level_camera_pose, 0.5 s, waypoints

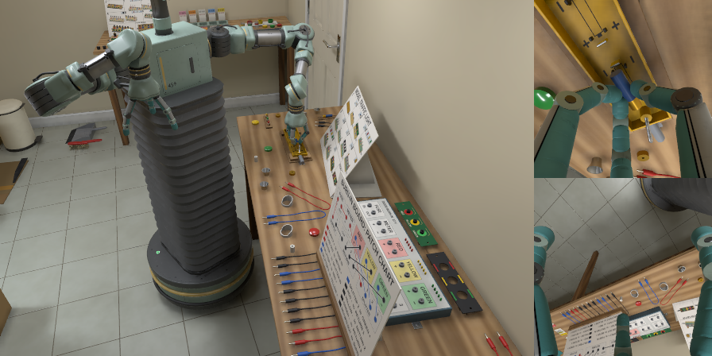R -381 615 1170, 0 100 0, 78 0 63, 142, tips 0 -82 147, 71 41 147, -71 41 147. L 85 968 1612, -1 100 2, 99 0 16, 7, tips 0 17 146, 7 -6 143, -5 -6 144. Base. Camera 1016, -2 58 81, 100 4 0
R405654542500600500578500563142t500500500i500500500m500500500 L521742653499600502599500516007t500500500i500500500m500500500 B500500500

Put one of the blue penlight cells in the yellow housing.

L521749653499600503599500516000t500486493i487509491m513511490
